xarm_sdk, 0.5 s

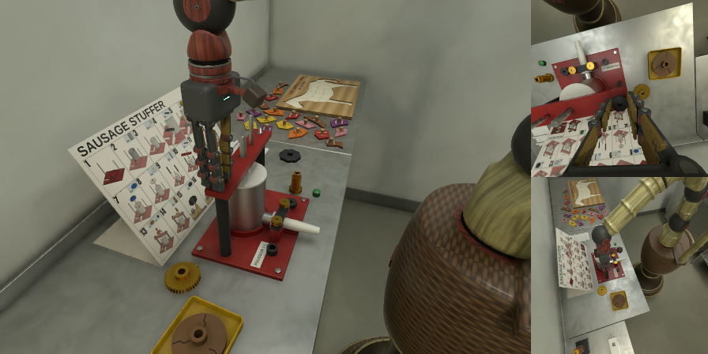R 517 271 230, 0 0 -100, -10 100 0, 31. Camera 185 618 560, 45 -68 -58, -83 -56 2
arm.set_servo_cartesian([516.6, 270.6, 229.7, -179.7, -0.1, -174.5])
arm.set_gripper_position(198)

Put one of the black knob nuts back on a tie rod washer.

arm.set_servo_cartesian([512.8, 270.4, 227.9, -179.3, 0.0, -240.1])
arm.set_gripper_position(139)
